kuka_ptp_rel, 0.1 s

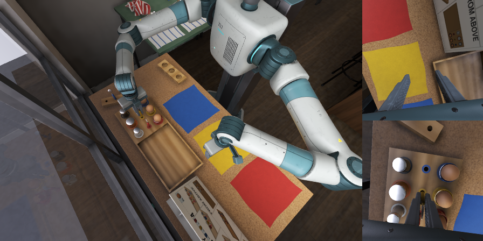R joints 79 16 -79 88 79 -97 152, 635 -21 84, 0 0 -100, -99 -14 0, 11. L joints 92 74 -83 130 -84 95 -33, 436 380 166, 0 -1 -100, 100 1 0, 66. Torso joints 666. Base. Camera 658 467 892, -22 -37 -91, -86 52 -1

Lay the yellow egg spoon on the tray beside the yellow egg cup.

R: PTP_REL {A1 0.29, A2 0.05, A3 -0.77, A4 -0.06, A5 0.32, A6 0.68, A7 0.08}
R: GRIP(8.7)
